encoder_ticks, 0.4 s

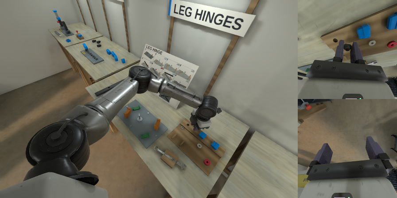R joints -32 95 46 141 103 -95 55, 299 -359 257, 0 0 -100, 0 -100 0, 94. L joints 75 47 -89 95 79 -81 36, 546 270 60, 0 0 -100, -22 -98 0, 21. Torso joints 260. Base. Head 68 49. Camera 189 72 646, 25 61 -75, 93 -37 0
1684,3128,2571,3651,3225,963,2669,94,2904,2586,1038,3126,2944,1123,2454,21,260,0,0,2048,2822,2605

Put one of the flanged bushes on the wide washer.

1685,3129,2572,3651,3227,962,2670,94,2907,2761,1031,3315,2951,1126,2505,0,259,0,0,2048,2821,2605
